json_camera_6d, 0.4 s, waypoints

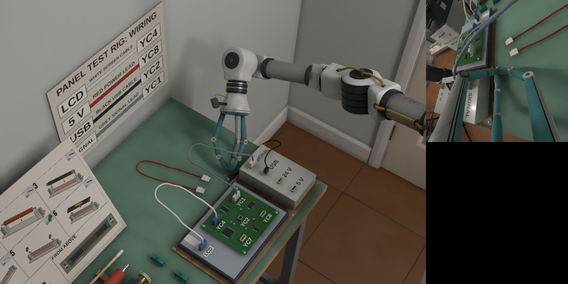R 47 67 1760, -9 100 2, -27 -5 96, 0, tips 0 -5 199, 5 4 200, -5 4 200. Base. Camera 1437, 0 -63 -78
{"arm": {"position": [0.047, 0.067, 1.760], "rotation": [-0.960, -0.078, -0.269, -0.266, -0.047, 0.963], "gripper": 0.000, "thumb": [0.000, -0.005, 0.199], "index": [0.005, 0.004, 0.200], "middle": [-0.005, 0.004, 0.200]}, "base": [0.000, 0.000, 0.000]}

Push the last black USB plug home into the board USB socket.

{"arm": {"position": [0.045, 0.080, 1.754], "rotation": [-0.960, -0.082, -0.269, -0.266, -0.047, 0.963], "gripper": 0.000, "thumb": [0.000, 0.000, 0.197], "index": [-0.001, 0.000, 0.197], "middle": [0.001, 0.000, 0.197]}, "base": [0.000, 0.000, 0.000]}
